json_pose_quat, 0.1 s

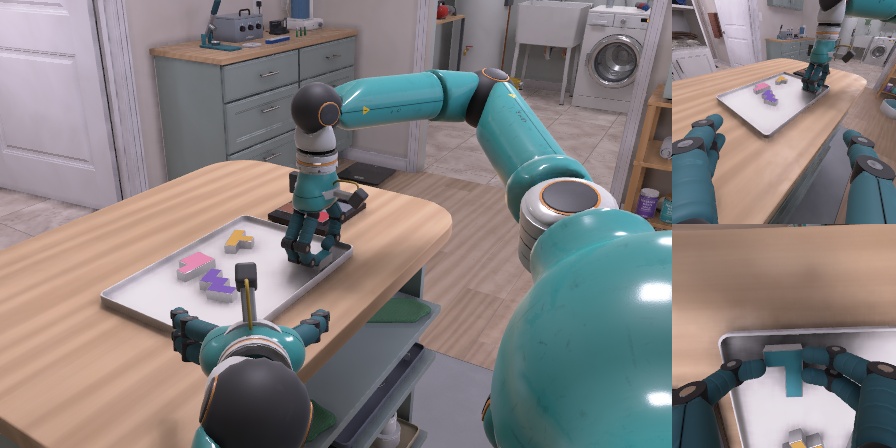R 428 -339 15, -1 0 -100, 29 96 0, 33, tips 0 -26 129, 12 24 130, -12 24 130. L 419 -36 96, 36 -87 -34, -93 -38 -2, 126, tips 0 75 145, 12 -74 147, -12 -74 147. Base. Camera 216 456 461, 20 -88 -43, -97 -23 1
{"right": {"position": [0.428, -0.339, 0.015], "rotation": [0.003, -0.147, -0.989, 0.001], "gripper": 0.033, "thumb": [0.000, -0.026, 0.129], "index": [0.012, 0.024, 0.130], "middle": [-0.012, 0.024, 0.130]}, "left": {"position": [0.419, -0.036, 0.096], "rotation": [0.314, 0.675, -0.461, 0.482], "gripper": 0.126, "thumb": [0.000, 0.075, 0.145], "index": [0.012, -0.074, 0.147], "middle": [-0.012, -0.074, 0.147]}, "base": [0.000, 0.000, 0.000]}

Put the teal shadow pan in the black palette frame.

{"right": {"position": [0.428, -0.339, 0.031], "gripper": 0.018, "thumb": [0.000, -0.024, 0.128], "index": [0.012, 0.022, 0.130], "middle": [-0.012, 0.022, 0.130]}}
